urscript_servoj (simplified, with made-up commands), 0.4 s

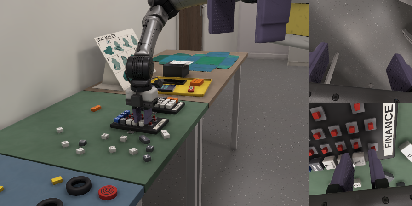R joints 68 73 -110 118 62 -59 10, 347 -379 804, 0 0 -100, -70 71 0, 26. L joints 102 51 -85 125 105 -97 76, 401 200 1154, 0 0 -100, 0 -100 0, 94. Torso joints 363. Camera 677 563 1207, -35 -88 -33, -92 38 -4
right: servoj([1.1909, 1.2658, -1.9136, 2.0522, 1.0852, -1.0228, 0.1715])
right: rq_move(184)
left: servoj([1.7834, 0.8856, -1.4811, 2.1895, 1.8297, -1.6976, 1.3269])
left: rq_move(0)
set_torso([0.363])

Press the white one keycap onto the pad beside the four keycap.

right: servoj([1.2004, 1.2766, -1.9064, 2.0595, 1.1010, -1.0340, 0.1583])
right: rq_move(235)
